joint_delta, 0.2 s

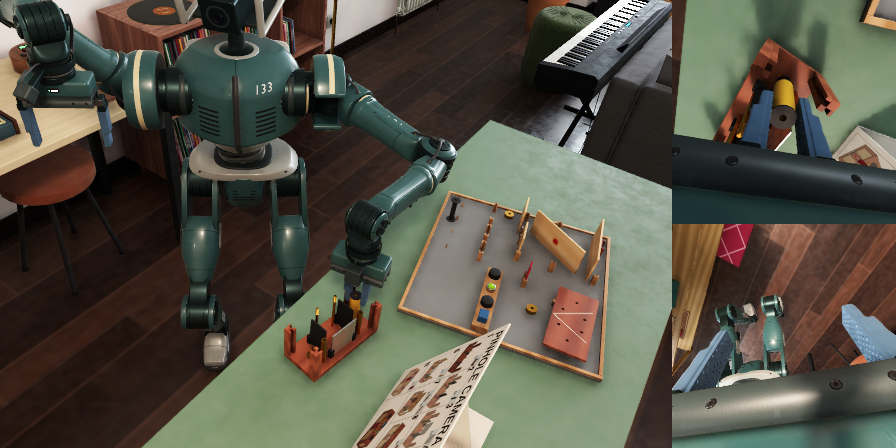R joints -17 140 41 91 -42 99 -149, 393 -276 395, 0 0 -100, 0 -100 0, 110. L joints 81 44 -77 87 -97 97 12, 519 247 96, 0 0 -100, 50 87 0, 23. Torso joints 332. Base. Camera 1298 68 976, -75 12 -65, 10 99 7

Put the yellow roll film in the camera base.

L494500498500496493499497 B500500500
